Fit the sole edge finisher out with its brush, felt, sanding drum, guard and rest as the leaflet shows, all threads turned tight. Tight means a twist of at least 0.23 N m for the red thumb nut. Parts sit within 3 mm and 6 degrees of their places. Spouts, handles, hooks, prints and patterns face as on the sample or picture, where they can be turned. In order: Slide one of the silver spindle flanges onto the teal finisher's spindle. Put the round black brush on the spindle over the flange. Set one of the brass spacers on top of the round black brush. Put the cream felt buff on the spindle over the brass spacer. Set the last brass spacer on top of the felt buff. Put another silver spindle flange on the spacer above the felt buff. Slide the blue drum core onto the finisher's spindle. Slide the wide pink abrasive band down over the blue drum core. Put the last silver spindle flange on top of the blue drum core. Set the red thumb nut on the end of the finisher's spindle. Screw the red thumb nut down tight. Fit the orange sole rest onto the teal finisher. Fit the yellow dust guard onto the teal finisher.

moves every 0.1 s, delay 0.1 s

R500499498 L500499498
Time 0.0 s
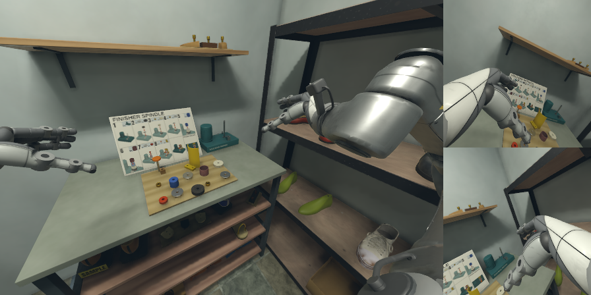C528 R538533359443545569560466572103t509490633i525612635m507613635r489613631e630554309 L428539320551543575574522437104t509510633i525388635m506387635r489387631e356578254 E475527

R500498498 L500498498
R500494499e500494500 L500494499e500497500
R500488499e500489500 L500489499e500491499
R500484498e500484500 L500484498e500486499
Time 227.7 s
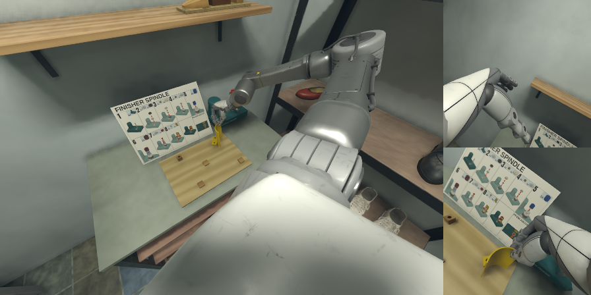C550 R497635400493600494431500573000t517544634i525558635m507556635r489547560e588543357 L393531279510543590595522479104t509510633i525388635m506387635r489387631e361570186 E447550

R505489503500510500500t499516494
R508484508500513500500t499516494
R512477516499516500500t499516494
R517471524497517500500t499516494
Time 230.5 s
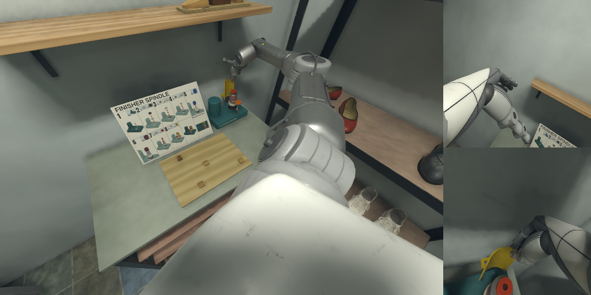C551 R519618477485598511508490599000t517544634i525558635m506556635r489547560e566561369 L393531279510543590595522479104t509510633i525388635m506387635r489387631e361570186 E447550

R506509491494500500500t496510496
R509508489t496510496
R509505491t496512496
Rt497514495i499494498m500495498
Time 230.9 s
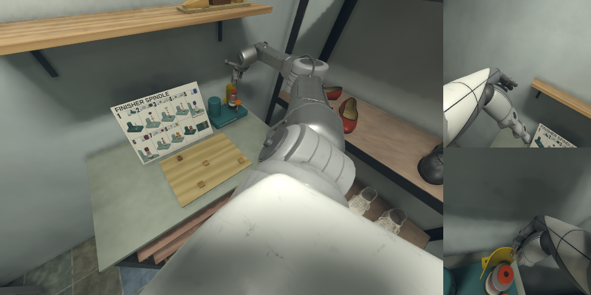C551 R522622473485599506508495600000t517543634i525558635m507556635r489547560e568562369 L393531279510543590595522479104t509510633i525388635m506387635r489387631e361570186 E447550

Rt497515494i499493497m500495497
R499499498499500500500t497516494m499494497
R500499498t497516494m499494497
Rt497515494
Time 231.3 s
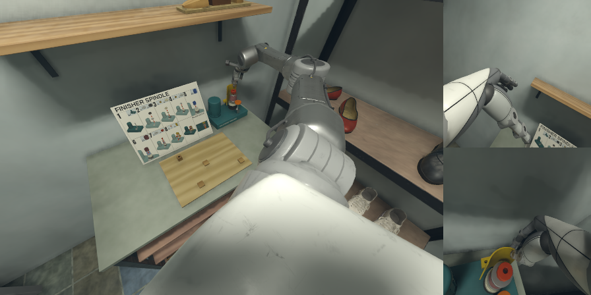C551 R522623473485599505508496600000t517544634i526558635m506556635r489547560e568562369 L393531279510543590595522479104t509510633i525388635m506387635r489387631e361570186 E447550

Rt496515494
Rt496515494
R500498498501500501500t496515494
R500499498502501501500t496515494
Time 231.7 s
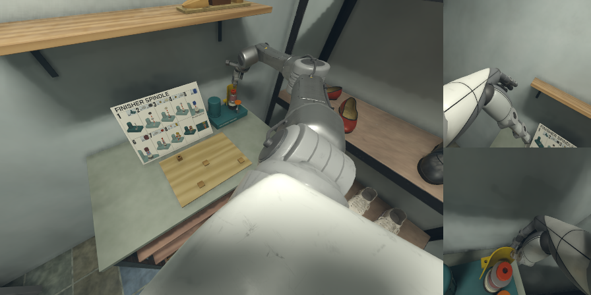C551 R522623473485599505508496600000t517544634i526558635m507557635r489547560e568562368 L393531279510543590595522479104t509510633i525388635m506387635r489387631e361570186 E447550

R501500497503501501500t496515494
R501502497t496515494
R500505498501501500500t496515494
R500507498t496515494
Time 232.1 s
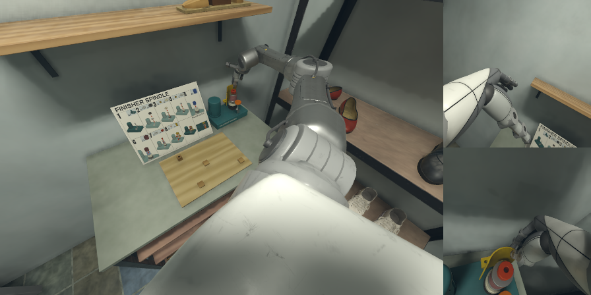C551 R522624473484598508510493599000t517544634i526558635m507557635r489547560e569562368 L393531279510543590595522479104t509510633i525388635m506387635r489387631e361570186 E447550

R500507498t496515494
R500508498t496515494
R500507498t495512496i498494498m500495498
R501504498t495510496i499495498m500496498
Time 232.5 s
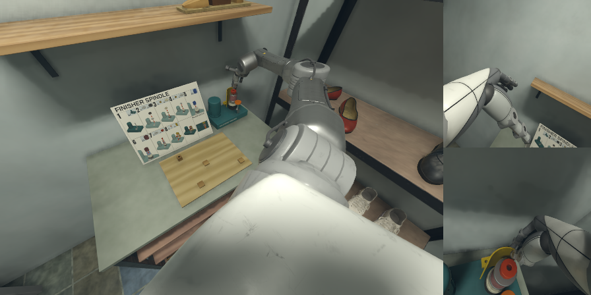C551 R522629473484598508510493599000t517544634i526558635m507557635r489547560e569564368 L393531279510543590595522479104t509510633i525388635m506387635r489387631e361570186 E447550

R501500498t495510496
Rt495510496i499495498
Rt495510496
Rt495510496
